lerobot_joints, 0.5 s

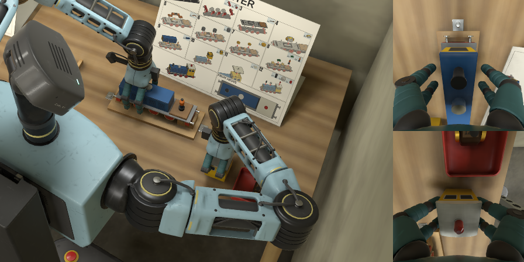R joints 74 67 -89 125 76 -82 -131, 381 -238 40, 0 0 -100, -99 -16 0, 49, tips 20 -32 121, 19 33 121, -19 32 120, -19 -33 121. L joints 108 17 -121 99 -75 63 83, 436 35 63, 0 0 -100, 99 16 0, 80, tips 19 48 131, 19 -48 131, -19 -48 131, -19 48 131. Torso joints 676. Base. Camera -388 -540 1459, 48 24 -84, 52 -85 6
{"right_j1.pos": 73.7, "right_j2.pos": 67.2, "right_j3.pos": -88.7, "right_j4.pos": 124.9, "right_j5.pos": 76.5, "right_j6.pos": -82.5, "right_j7.pos": -130.8, "right_grip.pos": 44, "right_thumb_x.pos": 20.1, "right_thumb_y.pos": -32.4, "right_thumb_z.pos": 120.8, "right_index_x.pos": 18.6, "right_index_y.pos": 32.7, "right_index_z.pos": 121.4, "right_middle_x.pos": -18.6, "right_middle_y.pos": 32.4, "right_middle_z.pos": 120.3, "right_ring_x.pos": -18.6, "right_ring_y.pos": -32.7, "right_ring_z.pos": 121.0, "left_j1.pos": 108.4, "left_j2.pos": 17.0, "left_j3.pos": -120.9, "left_j4.pos": 99.4, "left_j5.pos": -75.2, "left_j6.pos": 62.8, "left_j7.pos": 83.4, "left_grip.pos": 71, "left_thumb_x.pos": 18.6, "left_thumb_y.pos": 47.8, "left_thumb_z.pos": 131.0, "left_index_x.pos": 18.6, "left_index_y.pos": -48.0, "left_index_z.pos": 131.3, "left_middle_x.pos": -18.6, "left_middle_y.pos": -48.1, "left_middle_z.pos": 131.0, "left_ring_x.pos": -18.6, "left_ring_y.pos": 47.6, "left_ring_z.pos": 131.3, "t1.pos": 675.9, "forward.pos": 0.0, "left.pos": 0.0, "turn_left.pos": 0.0}

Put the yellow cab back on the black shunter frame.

{"right_j1.pos": 73.7, "right_j2.pos": 67.3, "right_j3.pos": -88.7, "right_j4.pos": 124.9, "right_j5.pos": 76.4, "right_j6.pos": -82.3, "right_j7.pos": -130.8, "right_grip.pos": 30, "right_thumb_x.pos": 18.8, "right_thumb_y.pos": -9.8, "right_thumb_z.pos": 113.2, "right_index_x.pos": 18.6, "right_index_y.pos": -3.2, "right_index_z.pos": 103.6, "right_middle_x.pos": -18.6, "right_middle_y.pos": -3.6, "right_middle_z.pos": 101.2, "right_ring_x.pos": -18.6, "right_ring_y.pos": 3.3, "right_ring_z.pos": 102.3, "left_j1.pos": 112.8, "left_j2.pos": 19.2, "left_j3.pos": -117.6, "left_j4.pos": 100.9, "left_j5.pos": -71.4, "left_j6.pos": 67.5, "left_j7.pos": 82.1, "left_grip.pos": 71, "left_thumb_x.pos": 18.6, "left_thumb_y.pos": 48.0, "left_thumb_z.pos": 131.0, "left_index_x.pos": 18.6, "left_index_y.pos": -47.9, "left_index_z.pos": 131.5, "left_middle_x.pos": -18.6, "left_middle_y.pos": -48.1, "left_middle_z.pos": 131.0, "left_ring_x.pos": -18.6, "left_ring_y.pos": 47.7, "left_ring_z.pos": 131.6, "t1.pos": 675.9, "forward.pos": 0.2, "left.pos": 0.1, "turn_left.pos": 0.0}
